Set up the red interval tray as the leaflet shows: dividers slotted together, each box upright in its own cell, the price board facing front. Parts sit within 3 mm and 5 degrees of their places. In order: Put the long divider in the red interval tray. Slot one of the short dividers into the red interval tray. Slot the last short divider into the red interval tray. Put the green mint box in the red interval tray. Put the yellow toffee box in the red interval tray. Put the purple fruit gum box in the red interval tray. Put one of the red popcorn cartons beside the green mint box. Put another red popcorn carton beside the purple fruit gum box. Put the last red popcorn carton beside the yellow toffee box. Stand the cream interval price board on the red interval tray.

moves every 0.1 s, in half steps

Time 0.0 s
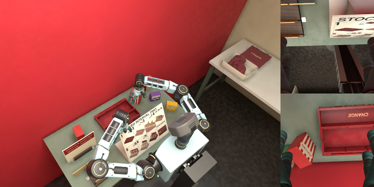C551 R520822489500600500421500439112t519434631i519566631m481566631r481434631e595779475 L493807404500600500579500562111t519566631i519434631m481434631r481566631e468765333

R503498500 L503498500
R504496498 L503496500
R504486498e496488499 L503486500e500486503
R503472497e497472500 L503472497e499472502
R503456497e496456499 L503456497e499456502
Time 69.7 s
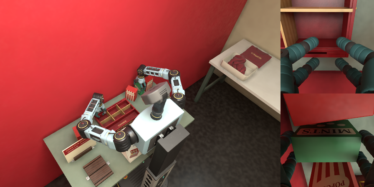C551 R528866559500600500562500421089t519447631i519552632m481551631r481446632e590788519 L446867479500600500424500435024t519520631i519480631m481480631r481521631e438797404

R498410493500498500500e510458507
R495388487500494500500e514454505
R492372482500490500500
R486364474499484499500
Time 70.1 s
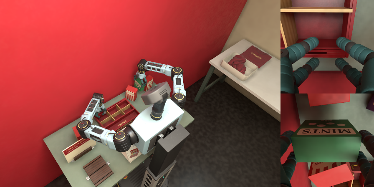C551 R527847558499600500565501424089t519447631i519552632m481551631r481446633e593780519 L446867479500600500424500435024t519520631i519480631m481480631r481521631e438797404

R479362461499478499500
R470374447499470499500
R463392432499462499500
R457418423500456500500
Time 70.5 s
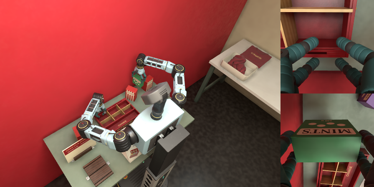C551 R523829551500600500575500434089t519447631i519552632m481551631r481446633e594773520 L446867479500600500424500435024t519520631i519480631m481480631r481521631e438797404

R454446418500452500500
R452470417500450500500
R452490414499450499500
R454506415499450499500
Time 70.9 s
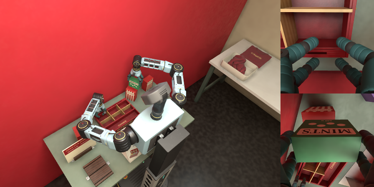C551 R514823535500600500592500461089t519447631i519552632m481551631r481446633e590771520 L446867479500600500424500435024t519520631i519480631m481480631r481521631e438797404

R454518415499450499500
R454528415499452501500e459502500
R454534418499452501500e456510500
R454540418499452501500e452514499
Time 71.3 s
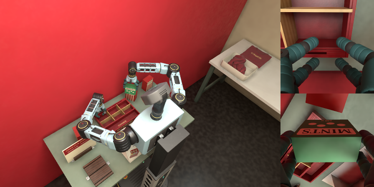C551 R506828522500600500599500488089t519447631i519552632m481551631r481446633e584772520 L446867479500600500424500435024t519520631i519480631m481480631r481521631e438797404

R454542415500450500500e448518497
R455546416500450500500e445516495
R455546416499452501500
R455546416499452501500 L501498499
